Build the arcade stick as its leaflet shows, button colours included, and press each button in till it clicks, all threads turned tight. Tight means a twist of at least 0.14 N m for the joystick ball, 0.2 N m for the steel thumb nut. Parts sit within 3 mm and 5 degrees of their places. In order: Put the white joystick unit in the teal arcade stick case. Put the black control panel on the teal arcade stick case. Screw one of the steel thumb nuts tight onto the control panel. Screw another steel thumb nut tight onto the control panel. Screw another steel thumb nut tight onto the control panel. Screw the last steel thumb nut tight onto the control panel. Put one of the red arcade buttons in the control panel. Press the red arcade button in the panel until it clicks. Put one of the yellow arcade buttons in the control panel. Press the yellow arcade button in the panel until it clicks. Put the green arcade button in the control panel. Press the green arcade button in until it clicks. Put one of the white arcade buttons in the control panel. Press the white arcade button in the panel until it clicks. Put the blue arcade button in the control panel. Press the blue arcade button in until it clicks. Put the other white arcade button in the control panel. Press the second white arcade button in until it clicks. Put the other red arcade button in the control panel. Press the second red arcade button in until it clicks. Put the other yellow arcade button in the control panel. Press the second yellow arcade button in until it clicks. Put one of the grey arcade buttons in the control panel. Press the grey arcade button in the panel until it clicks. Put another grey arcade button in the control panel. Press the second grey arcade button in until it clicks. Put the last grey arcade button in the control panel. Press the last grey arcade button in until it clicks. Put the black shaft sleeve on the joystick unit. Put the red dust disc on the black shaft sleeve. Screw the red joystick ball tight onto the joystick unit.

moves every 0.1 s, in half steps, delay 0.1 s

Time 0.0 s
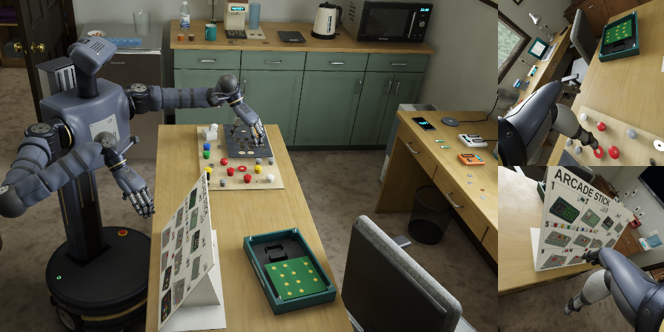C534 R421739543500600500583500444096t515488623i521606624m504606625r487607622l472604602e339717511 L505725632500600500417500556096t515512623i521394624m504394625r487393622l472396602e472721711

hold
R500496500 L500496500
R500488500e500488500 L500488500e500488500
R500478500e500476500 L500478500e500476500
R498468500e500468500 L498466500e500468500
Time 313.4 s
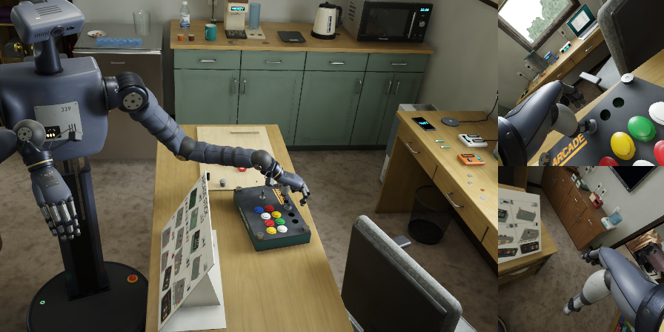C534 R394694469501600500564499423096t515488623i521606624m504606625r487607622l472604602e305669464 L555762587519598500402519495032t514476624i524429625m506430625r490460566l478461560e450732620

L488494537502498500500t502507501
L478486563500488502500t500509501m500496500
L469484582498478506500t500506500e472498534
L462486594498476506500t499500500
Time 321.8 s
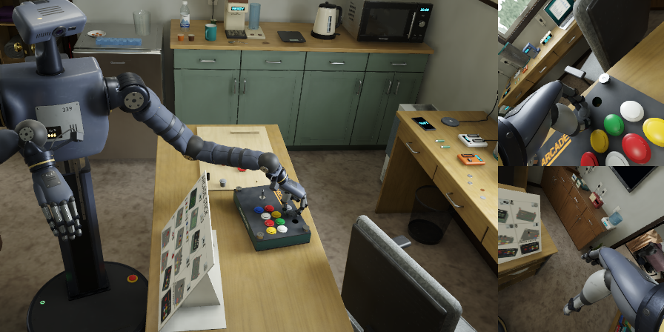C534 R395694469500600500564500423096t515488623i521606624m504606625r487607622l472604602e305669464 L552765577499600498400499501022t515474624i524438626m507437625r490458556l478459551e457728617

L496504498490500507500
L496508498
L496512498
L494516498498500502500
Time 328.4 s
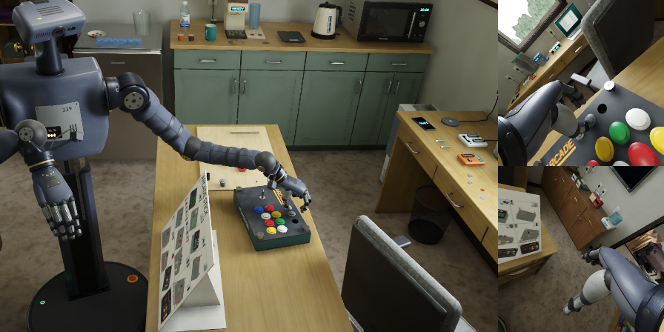C534 R395694469500600500564500423096t515488623i521606624m504606625r487607622l472604602e305669464 L555761577513599500401513501033t514478624i524429625m507430625r490460561l478460555e455730617

L506520502500500496500r500500502l500500502
L500526500r500500502
L500530500r500500502
L502530502r500500502l501500501
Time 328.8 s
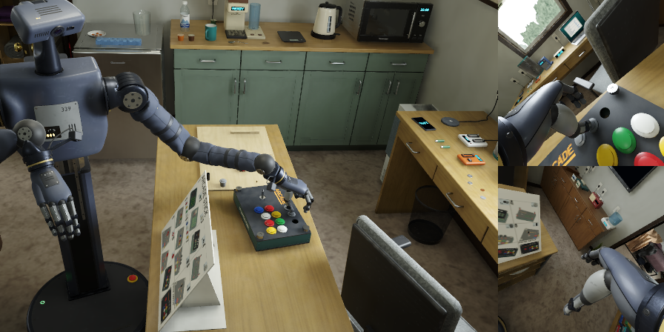C534 R394694469501600500564499423096t515488623i521606624m504606625r487607622l472604602e305669464 L557762577519598500402519501034t514478624i524429625m507430625r490460563l478460558e455730617

L504532502r500500502
Lt502499500
Ll500501501
Lt502499501
L504530502
L500528504t502503501i500496500m499496500
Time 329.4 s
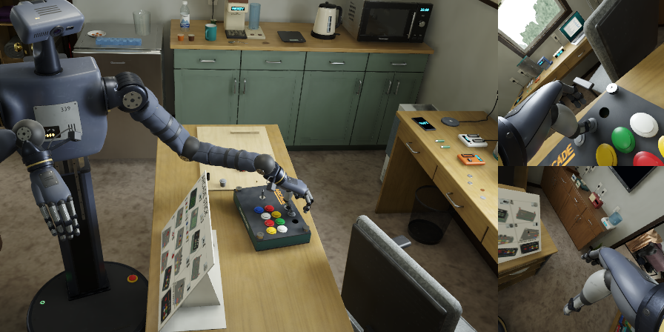C534 R394694469501600500564499423096t515488623i521606624m504606625r487607622l472604602e305669464 L557762577518598499402518501033t514478624i524429625m507430625r490460566l479461560e455730617

L485518515
L468506528502496500500t502505501
L443494545500488504500t500509501
L422484559498480506500t498510501
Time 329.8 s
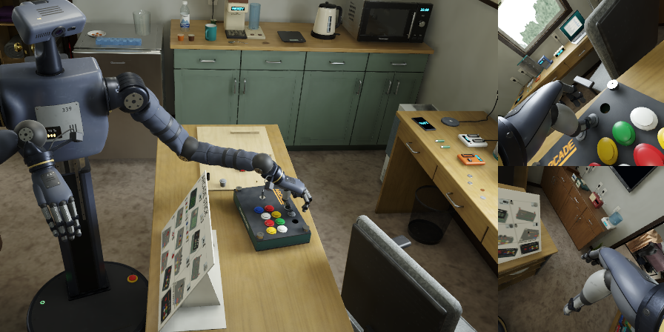C534 R395694469500600500564500423096t515488623i521606624m504606625r487607622l472604602e305669464 L554762580518598500402518500033t518474624i524426625m506426625r490460566l478461560e452731619

L414474565498476506500t498502500
L412476565500478508500e436510538
L414482565500480508500e434506538
L414484565500480508500e432506534
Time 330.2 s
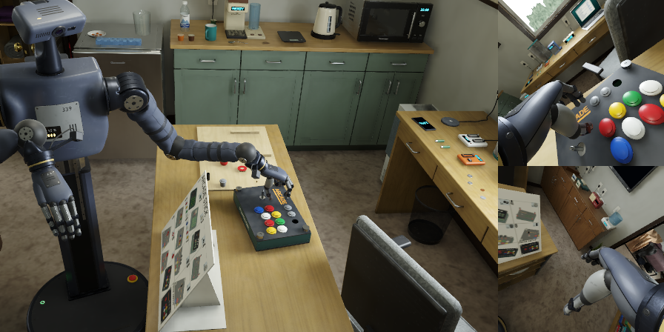C534 R395694469500600500564500423096t515488623i521606624m504606625r487607622l472604602e305669464 L537758593514599501402513485042t516482625i524425625m506426625r490460566l478461560e438735627

L412482565498480508500t500499500e430506530
L412480565498480508500e430502528
L412480565500480508500
L412482565500480508500
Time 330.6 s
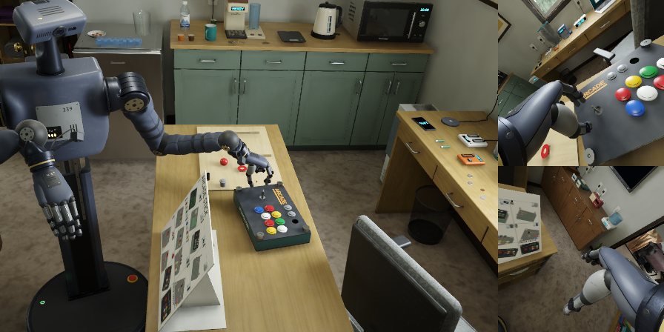C534 R395694469500600500564500423096t515488623i521606624m504606625r487607622l472604602e305669464 L519755607509600501405509471041t515481625i524425625m506426625r490460566l478461560e423736634

L414484567497480510500
L414490567497480510500
L414508563499478510500
L420530559500478508500e414490501
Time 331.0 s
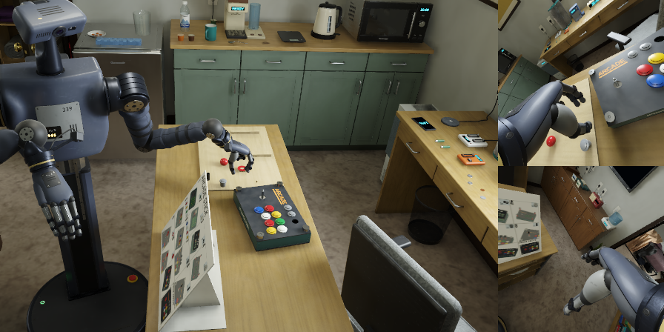C534 R395694469500600500564500423096t515488623i521606624m504606625r487607622l472604602e305669464 L500751621503600500410503457041t515481625i524425625m506426625r490460566l478461560e407735637

L439556546500486506500e417478511
L460574530e432462530
L479570515e460462536
L490554507e482474529
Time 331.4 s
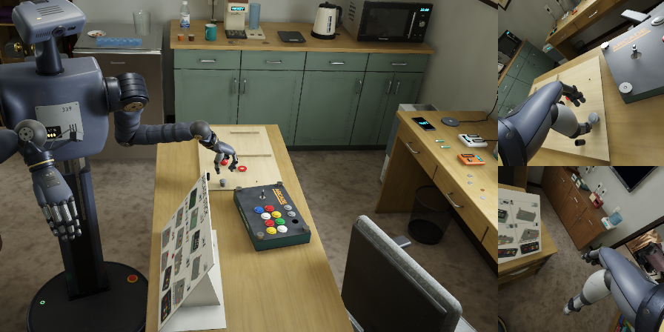C534 R395694469500600500564500423096t515488623i521606624m504606625r487607622l472604602e305669464 L487762630499600500415499448041t515481625i524425625m506426625r490460566l478461560e390731640

L498528502e495488516
Le500496506
L500500498
hold
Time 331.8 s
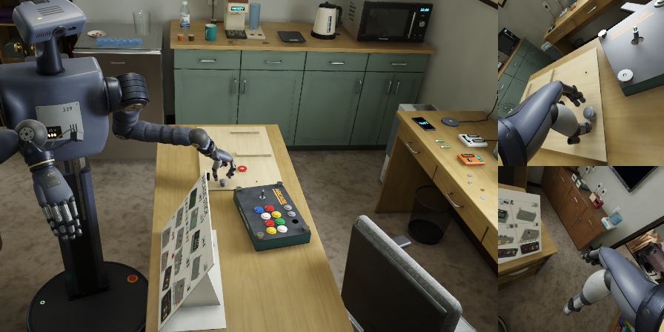C534 R395694469500600500564500423096t515488623i521606624m504606625r487607622l472604602e305669464 L486769632499600500415499448041t515481625i524425625m506426625r490460566l478461560e388727644

L500502500t500495500i500504500m500504500
L502508500t500494500i500505500m500505500e502496504
L504516498t500494500i500505500m500505500e504494508
L502518498t500495500i500505500m500505500e505492512
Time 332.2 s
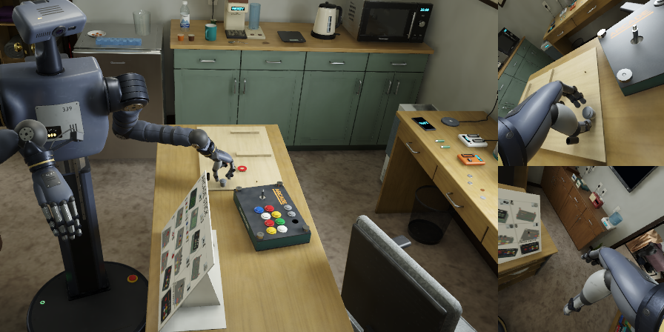C534 R395694469500600500564500423096t515488623i521606624m504606625r487607622l472604602e305669464 L486770631499600500415499448033t515477625i524429625m506429625r490460566l478461560e388727644

L502516500500498498500t500495500i500505500m500505500e503492512
Lt499495500i500505500m500505500
L500504500t499499500i500505500m500505500
Li499500500m500505500
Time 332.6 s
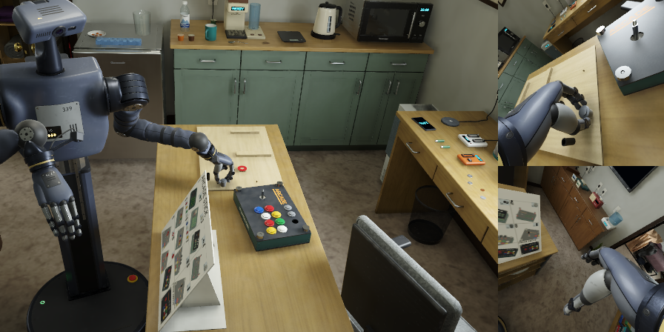C534 R395694469500600500564500423096t515488623i521606624m504606625r487607622l472604602e305669464 L486773631500600500415500447024t515473625i524434626m506435626r490460566l478461560e389725646

Lt501493498i499502499m500502499l501500499
Lt501486496i499504498m500503498r500500497l501500498
Ll501500497
L500496500i499506499m500504498r500500497
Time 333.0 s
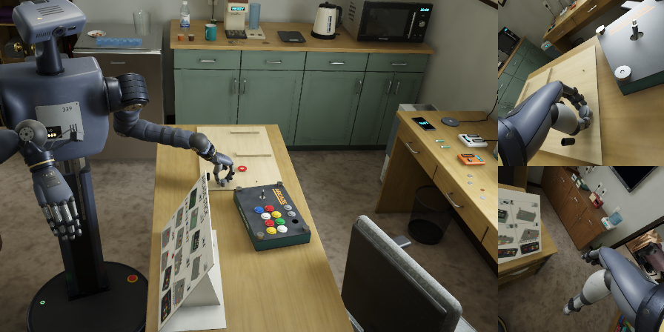C534 R395694469500600500564500423096t515488623i521606624m504606625r487607622l472604602e305669464 L486773631500600500415500447022t515472624i524434625m506435625r490460565l479461559e389725646

L502474496t501490498r500500497l501500497
L507450490m500505498r500500497
L520432471500504500500l501500497
L533428450500510500500r500500497e567502516
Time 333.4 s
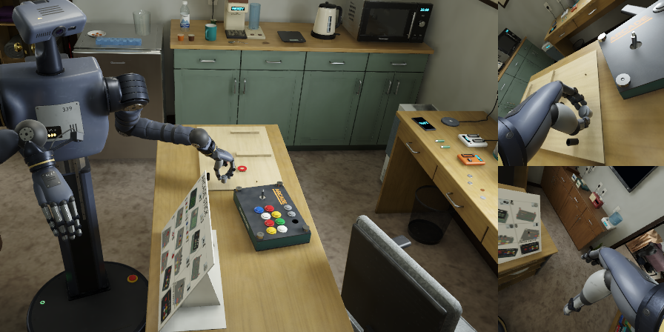C534 R395694469500600500564500423096t515488623i521606624m504606625r487607622l472604602e305669464 L487766630500600500415500447022t515472624i524434626m506435625r490460561l479461555e390725647

L546442429500516502500t501489497l500500498e588508509
L555466415500522502500t501488497r500499497l500499498e596514496
L562486408500524500500i499507498m500505498e599518484
L564496408500522500500e598516476
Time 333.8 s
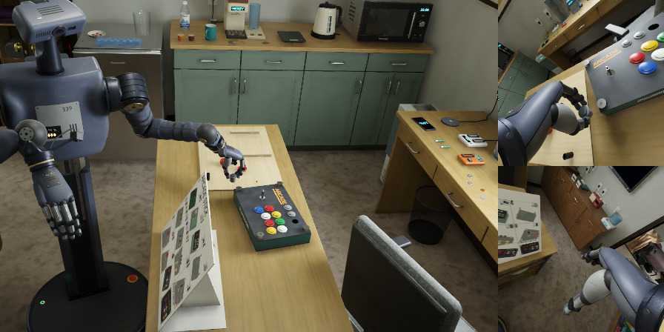C534 R395694469500600500564500423096t515488623i521606624m504606625r487607622l472604602e305669464 L498756614500600500409500459022t515471624i524434626m506435625r490460558l479461553e407727648

L568498410498520500500r499499499l500499499e596512468
L571498416498522500500t502486496i499508498m500506498e594506466
L577500421500522500500t502485496e592500464
L583500427500522500500r500499499l500499499e591494461
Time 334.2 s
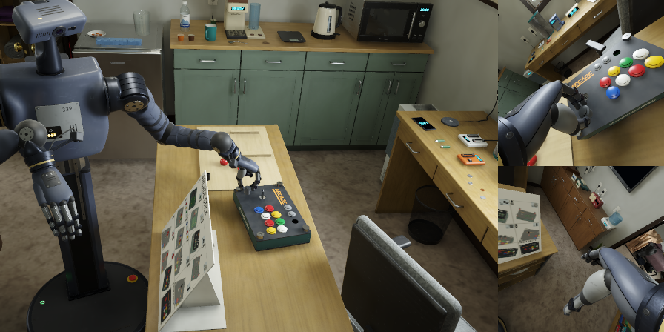C534 R395694469500600500564500423096t515488623i521606624m504606625r487607622l472604602e305669464 L512755595499600500403499474022t515471624i524434626m506436625r490459557l479459552e428729642

L588498433498522498500e587488459
L592498437498522498500r500498499e585482459
L596500444500522498500
L597502448500522500500
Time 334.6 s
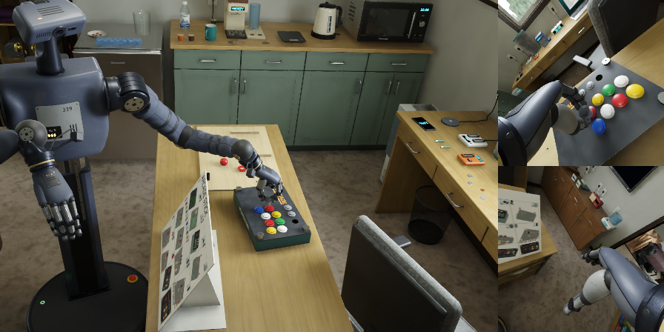C534 R395694469500600500564500423096t515488623i521606624m504606625r487607622l472604602e305669464 L531755581499600500401499490021t515471624i524434626m506436625r490458556l478458551e447727633

L595506450498522500500
L589510453498522498500
L566516466498514498500
L541518478
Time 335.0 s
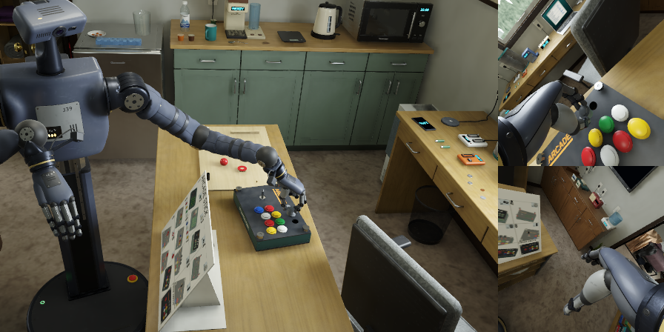C534 R395694469500600500564500423096t515488623i521606624m504606625r487607622l472604602e305669464 L551757571499600501400499505021t515471624i524434626m506436625r490457556l478458551e463720623

L519514491
L504506498
hold
hold
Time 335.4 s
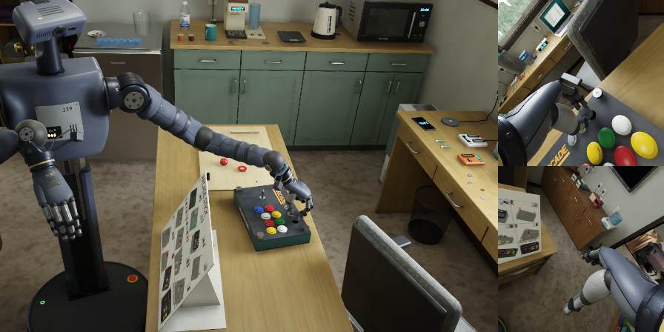C534 R395694469500600500564500423096t515488623i521606624m504606625r487607622l472604602e305669464 L554759569499600500400499506021t515471624i524434626m506436625r490457556l478458551e466719619

L498506498
L498512498
L498516498
L498516498
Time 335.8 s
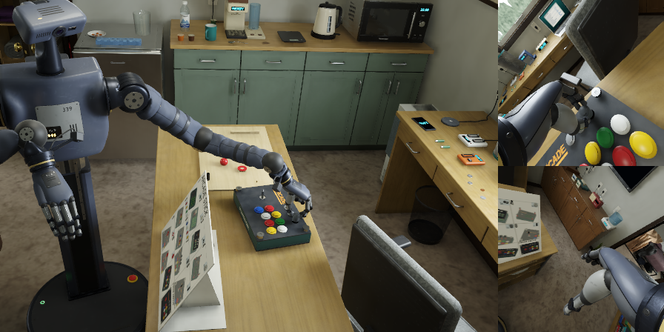C534 R395694469500600500564500423096t515488623i521606624m504606625r487607622l472604602e305669464 L554761569499600500400499506021t515471624i524434626m506436625r490457556l478458551e466720619

L498520500
L500524502
L500516500
hold
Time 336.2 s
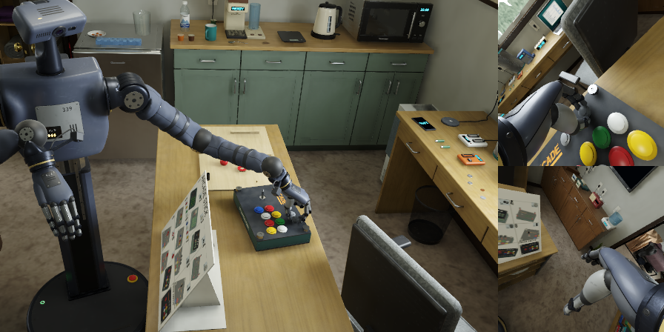C534 R395694469500600500564500423096t515488623i521606624m504606625r487607622l472604602e305669464 L554765568499600500400499506021t515471624i524434626m506436625r490457556l478458551e465721618

hold
Lt501489497i499506498m500504498
Lt500496499i500502499m500502499
L500498500t500501500i500499500m500499500
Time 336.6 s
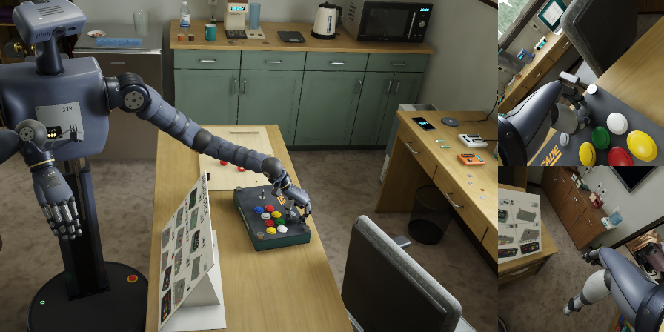C534 R395694469500600500564500423096t515488623i521606624m504606625r487607622l472604602e305669464 L554765568499600500400499506022t515471624i524434625m506435625r490457556l478458551e465721618

L500494500500500498500t500502500i500498500m500498500
L498482500500500494500t500503500i500497500m500497500
L500472500499500488500t500504500i500496500m500496500
L510474501499500484500t500504500m500496500r500502504l500500503
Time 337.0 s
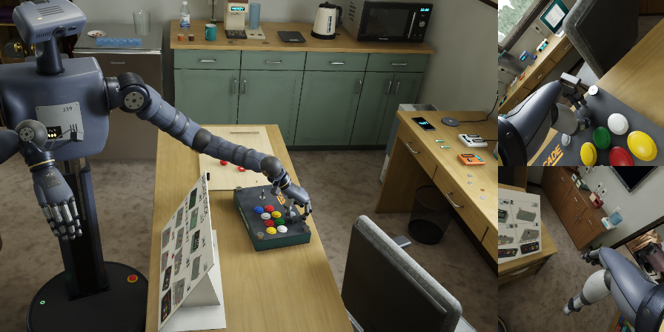C534 R395694469500600500564500423096t515488623i521606624m504606625r487607622l472604602e305669464 L554763568502600500400502506027t515474625i524431625m506433625r490457556l478458551e464721619

L520484499499500482500r500501503l500501503
L528496498499500482500t500501500r500502507l501502506
L528506498499500482500r500500504l500501504
L516514499499500488500r500500504l500500503
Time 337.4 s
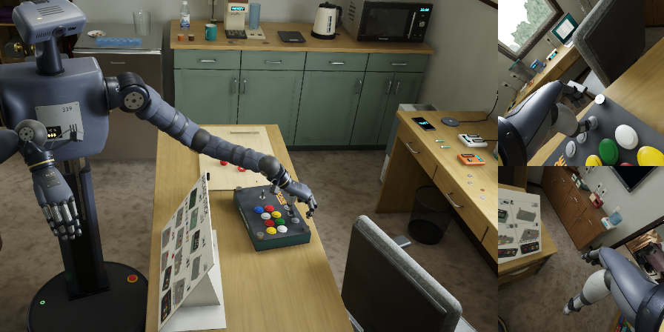C534 R395694469500600500564500423096t515488623i521606624m504606625r487607622l472604602e305669464 L559760568515599499401515506033t515477625i524429626m506429625r490459561l478460555e463722619

L504518500r500500502l500500502
L500516500r500500502
L500522502
L502522502r500500502l501500501
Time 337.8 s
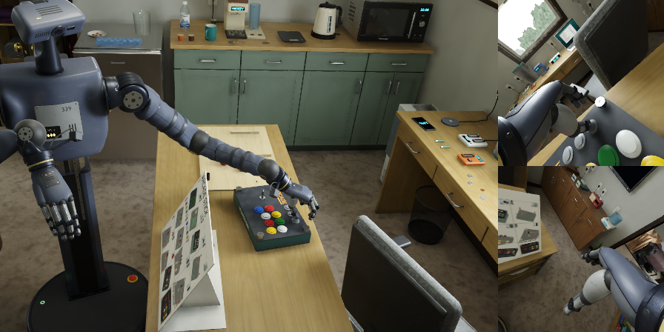C534 R394694469501600500564499423096t515488623i521606624m504606625r487607622l472604602e305669464 L561762568520598498402520506032t515476624i524429626m506429625r490459564l478460558e463723618

Lr500501501
Lr500501501
Lt501501500l500501501
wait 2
L502508500502500506500t502511501i500492500m500491501
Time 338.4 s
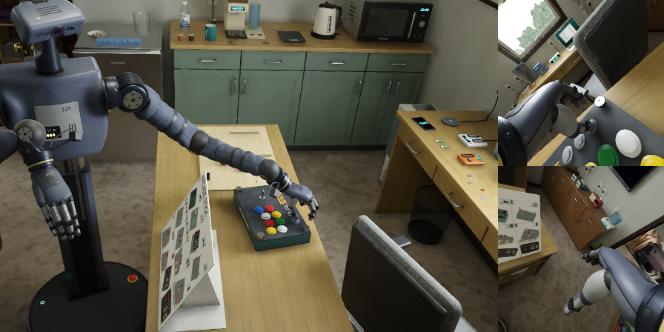C534 R394694469501600500564499423096t515488623i521606624m504606625r487607622l472604602e305669464 L561762568519598498402519506033t514477624i524429626m506429625r490460566l479461560e463723618

L504496500503500514500t502518501i500487500m500486501e520480501
L506478500503500518500t502521500
L504462500501500520500
L500460500501500518500t499501500
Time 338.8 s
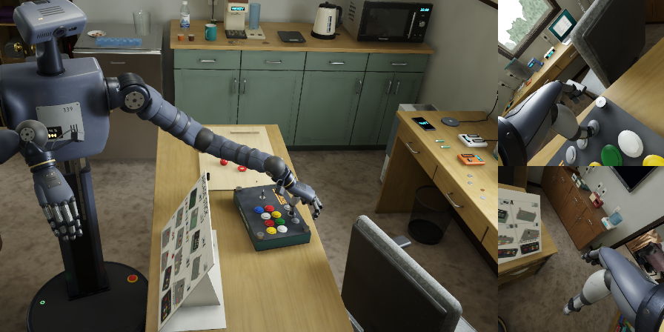C534 R395694469500600500564500423096t515488623i521606624m504606625r487607622l472604602e305669464 L561760568509600500401509506062t516494624i524417626m506417626r490460566l478461560e466720618

L500470500501500514500t498496500m500500499
L500488500
hold
L500500500
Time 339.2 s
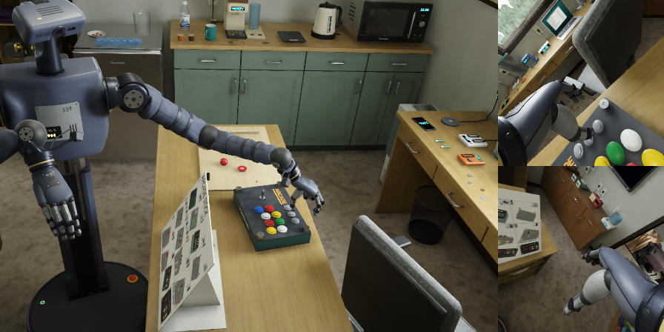C534 R395694469500600500564500423096t515488623i521606624m504606625r487607622l472604602e305669464 L561755568500600500400500506061t515492624i524416626m506416625r490460566l478461560e471716616

Lt500499500
hold
hold
Li499499500
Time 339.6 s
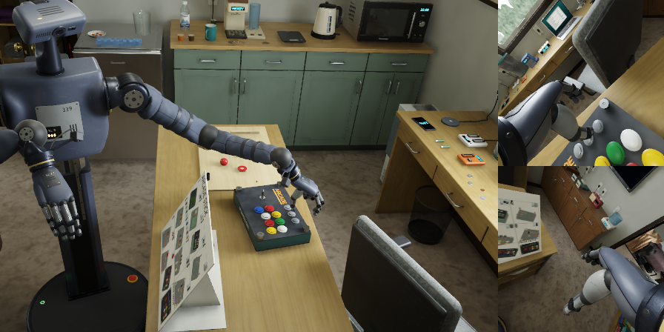C534 R395694469500600500564500423096t515488623i521606624m504606625r487607622l472604602e305669464 L561755568500600500400500506060t515491624i524416626m506416625r490460566l478461560e471716616

Lt500505501i498493501m500511497
Lt500512501i495486500m499532479
Lt500518499i494482498m500538461
Lt500516498i493485497m501527456
hold
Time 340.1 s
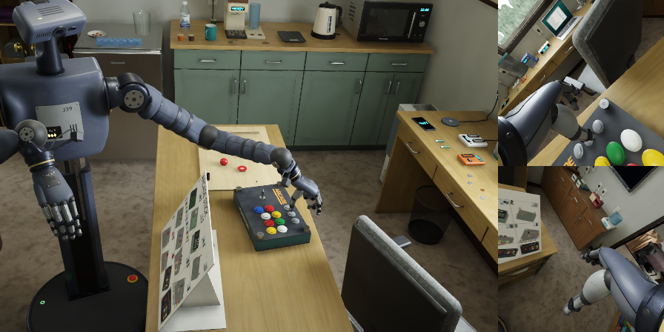C534 R395694469500600500564500423096t515488623i521606624m504606625r487607622l472604602e305669464 L561755568500600500400500506063t515502625i520403626m505446605r490460566l478461560e471716616

Lm501502487
Lm500501495
hold
hold
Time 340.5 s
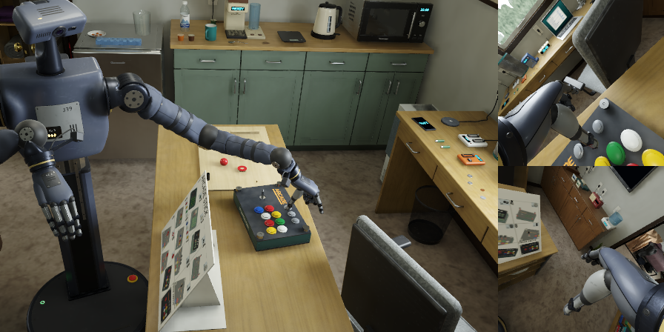C534 R395694469500600500564500423096t515488623i521606624m504606625r487607622l472604602e305669464 L561755568500600500400500506072t515512623i515394623m506456576r490460566l478461560e471716616

hold
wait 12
L481494515t500495501i500505501
L460490532500496500500t500486501i500516501
L437494550500484502500t500485500i500518498
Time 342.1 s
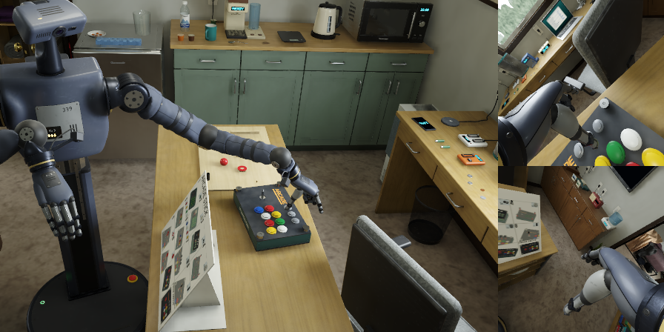C534 R395694469500600500564500423096t515488623i521606624m504606625r487607622l472604602e305669464 L560754569500600500400500506070t515511623i515395624m506457574r490460566l478461560e470716618

L422502561500472502500t500487496i500515492
L412508569500470500500t500489490i501514483
L410512571500472500500t501488484i501511486
L411514573500472502500t501490486i501510491
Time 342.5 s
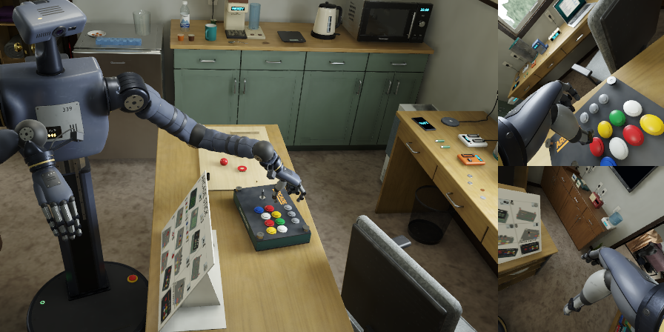C534 R395694469500600500564500423096t515488623i521606624m504606625r487607622l472604602e305669464 L544754581501600500400501490041t515493621i515417616m506457574r490460566l478461560e457723629

L411514573502472502500t501489491i501510498e417522543
L409514573502474502500t501489497i501505500e413516541
L410514571500474502500t501494499i501505500e410516537
L410516571500474502500e406514530
